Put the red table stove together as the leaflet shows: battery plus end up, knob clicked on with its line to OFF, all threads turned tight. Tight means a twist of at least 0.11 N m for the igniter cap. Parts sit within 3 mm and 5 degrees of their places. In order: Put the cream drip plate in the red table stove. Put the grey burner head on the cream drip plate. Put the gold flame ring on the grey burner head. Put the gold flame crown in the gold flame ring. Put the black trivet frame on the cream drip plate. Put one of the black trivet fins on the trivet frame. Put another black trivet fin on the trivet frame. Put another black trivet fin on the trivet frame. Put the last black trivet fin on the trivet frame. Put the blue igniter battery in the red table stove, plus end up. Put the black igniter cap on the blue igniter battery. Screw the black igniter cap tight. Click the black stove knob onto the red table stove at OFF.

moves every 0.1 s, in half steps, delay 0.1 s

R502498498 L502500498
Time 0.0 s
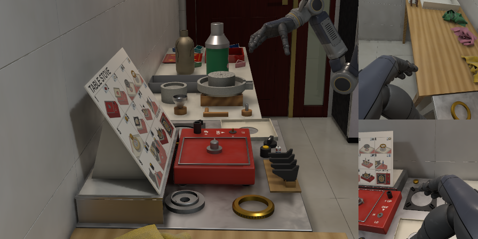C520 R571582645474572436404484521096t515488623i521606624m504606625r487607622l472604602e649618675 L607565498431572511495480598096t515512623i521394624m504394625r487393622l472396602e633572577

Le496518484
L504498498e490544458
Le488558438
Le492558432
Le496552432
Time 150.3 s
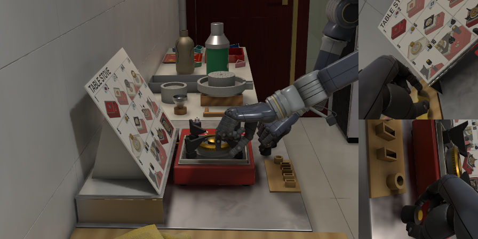C520 R560641583467587536425498434015t515526624i515568625m506543569r490540561l479540556e612626653 L522612506455588483589543488009t515470625i515436626m507456574r490460566l478461559e622536472

R479406512498472496500m500500497r500500497l500500498e444480505
R465406515498468496500e436474507
R450414520498468498500i502486496m500500497r500501498l500501498
R434426526498468498500
R422444529498468500500
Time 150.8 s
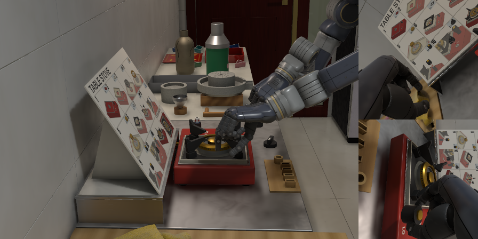C520 R552620586461588526442498418015t516526624i515568625m506543565r490540558l479540553e599621654 L522612506455588483589543488009t515470625i515436626m507456574r490460566l478461559e622536472

R414462531498468500500m500501498r499501499l500501499
R409478534500468502500
R405492534500466502500
R407508534500466504500m500501500r500501499
R410520532500468504500
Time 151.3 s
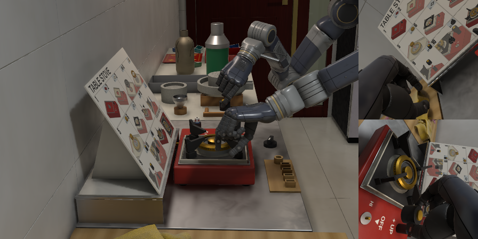C520 R527611593455588513470498405015t516526624i515568625m506544563r490542557l478542551e589613662 L522612506455588483589543488009t515470625i515436626m507456574r490460566l478461559e622536472

R426530528500474504500
R450534520500480504500
R475528512500488504500
R492512505
hold
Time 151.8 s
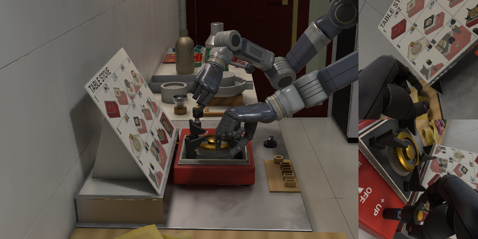C520 R509618599451587503491498400016t515526624i515568625m506545563r490542556l478542551e586609667 L522612506455588483589543488009t515470625i515436626m507456574r490460566l478461559e622536472

R504500502
hold
R502500502
R502500500
R502502498
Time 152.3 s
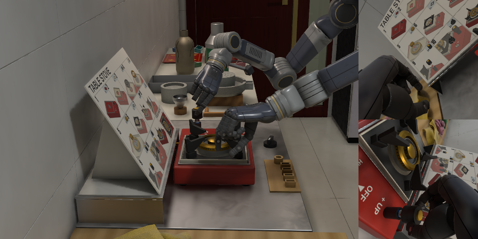C520 R509619599450587503491498400016t515526624i515568625m506545563r490542556l478542551e586610666 L522612506455588483589543488009t515470625i515436626m507456574r490460566l478461559e622536472

R502506500
R502508502
R502508502
R502508502
R502508502
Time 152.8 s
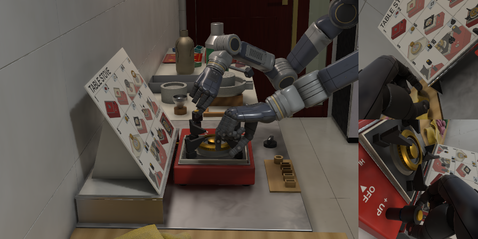C520 R509621599450587503491498400016t515526624i515568625m506545563r490542556l478542551e587611666 L522612506455588483589543488009t515470625i515436626m507456574r490460566l478461559e622536472

R502508502
R502508502
R502508502
R502508502
R502508502
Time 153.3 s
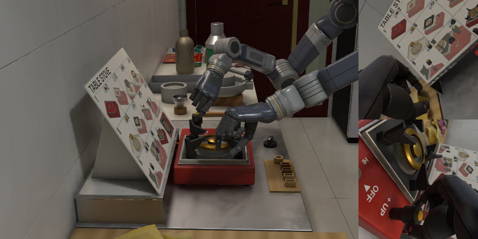C520 R509623599450586503491498400016t515526624i515567625m506545563r490542556l478542551e588611666 L522612506455588483589543488009t515470625i515436626m507456574r490460566l478461559e622536472

R502506500502500500500
R500500502500500500500
R502500502
R502500502
hold
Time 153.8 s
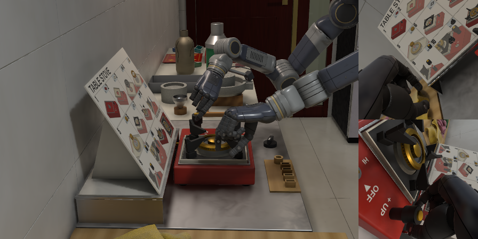C520 R509623599450586503491498400016t515526624i515567625m506545563r490542556l478542551e588612666 L522612506455588483589543488009t515470625i515436626m507456574r490460566l478461559e622536472

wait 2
R502500500502500500500t500511498i502490498
R502498502502494496500t500504499i501496499
R498502504502472480500t500499500i500501500
R495504506503450464500t500498500i499502500
R492500505505444459500t501497500i500503500
R494496502507446463500t500496500i500503500
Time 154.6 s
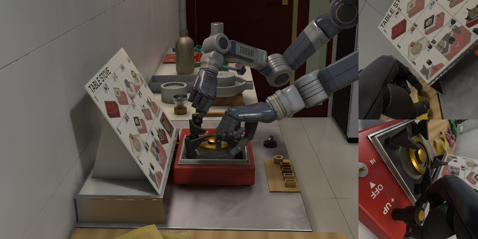C520 R509624599467594495516500401019t515524624i515570625m506545563r490542556l478542551e576600664 L522612506455588483589543488009t515470625i515436626m507456574r490460566l478461559e622536472

R498494502507454469500t500496500i500504500m500499505r500498503l500500502
R500494500506468477500t500497500i500503500m500499506r500498506l500498505
R500496500507478483500m500500506r500500505l500499503
R498500502507480487500m500500506r500500503l501498505
R498500502507480489500i500501500m500499505r500500502
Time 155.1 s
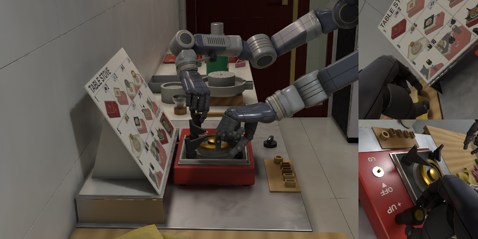C520 R509623599490599494546499411025t515519624i515574625m506544569r490541561l478540555e566585655 L522612506455588483589543488009t515470625i515436626m507456574r490460566l478461559e622536472

R500500502509480489500m500500502r500500502
R502498502509482489500m500500502r500500502l500500502
R504498502505488492500r500500502
R506498503r500500502
hold
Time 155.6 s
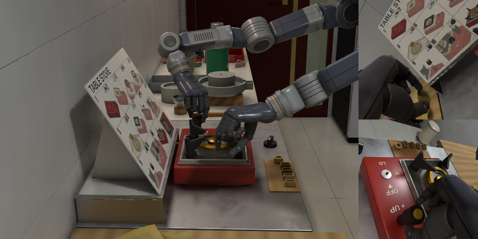C520 R508623599501600499561499420025t515519624i515575625m506544574r490541564l478539559e561568640 L522612506455588483589543488009t515470625i515436626m507456574r490460566l478461559e622536472

hold
hold
hold
Rt500507500i500494500
Rt500502500i500496500
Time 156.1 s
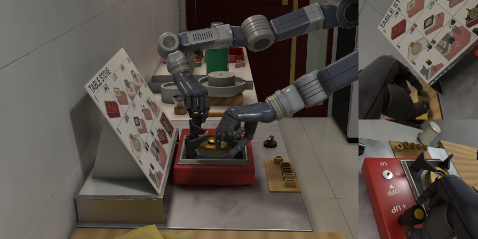C520 R508623599501600499561499420025t515519624i515575625m506544574r490541566l478539559e561568639 L522612506455588483589543488009t515470625i515436626m507456574r490460566l478461559e622536472

Rt500506499i501495499m500500499r500500499l501500499
Rt500504500i500496500m500500501r500500501l501500500
Rm500500501
Rt500498501
Rt500502500i500499500
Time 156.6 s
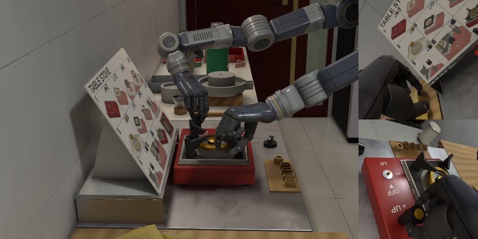C520 R508623599501600499561499420018t515523625i515569625m506543574r490541566l479539559e561568639 L522612506455588483589543488009t515470625i515436626m507456574r490460566l478461559e622536472

Rt501508498i501494498m500500498r500500498l500500499
Rt501514497i502489497m500500497r500500497l500500497
Rt501514496i502488497m500500497
R504498502500506500500t500514496i501487497m500500497r500500497l501500497
R502500502500526500500t501514497m500500497r500500497
R502500502500542502500m500500497r500500497l501501498
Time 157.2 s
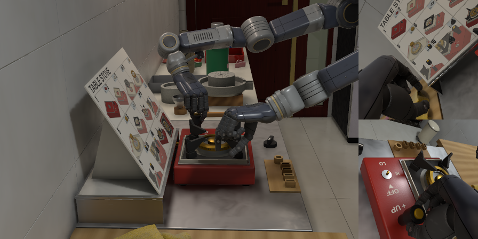C520 R508623599501600500554499416015t515525624i515567625m506544570r490540562l479539556e561573644 L522612506455588483589543488009t515470625i515436626m507456574r490460566l478461559e622536472

R502498502498548502500m500500497r500500497l500500498
R502500502500552500500
R502500502500568500500m500500497r500501497l500500498e535566557
R502500502500586502500
R502500502500596502500m500500497r500501498l500501498
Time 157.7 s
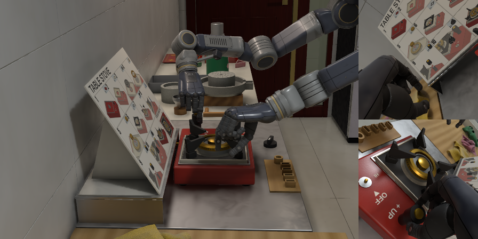C520 R508623599500600500498500400015t515526624i515568625m506544566r490541558l479540553e570592661 L522612506455588483589543488009t515470625i515436626m507456574r490460566l478461559e622536472

R502500502500602500500
R502500502500604500500m500501498r499501498l500501499
R502500502500604502500
R502500502500604502500
R502500502500606502500
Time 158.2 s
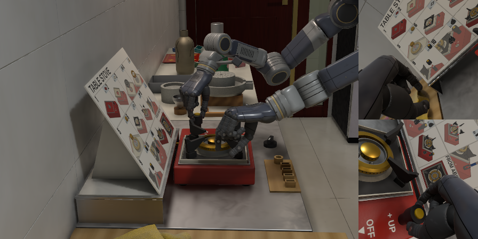C520 R508623599499600500423499437015t515526624i515568625m506545563r490542556l478541551e580604664 L522612506455588483589543488009t515470625i515436626m507456574r490460566l478461559e622536472

R502500502500606500500e492502456
R502500502500606500500
R502500502502606500500
R502500502502606500500
R502498502502604502500
